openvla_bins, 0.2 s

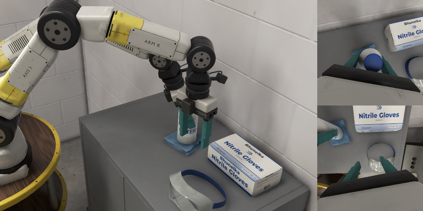R 102 91 1117, -1 85 52, 69 39 -61, 70. L 108 45 1343, 36 78 51, 9 52 -85, 66. Camera 1736, 1 -85 -52

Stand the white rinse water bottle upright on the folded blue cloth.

128 128 128 128 128 128 163 129 132 130 128 128 128 138
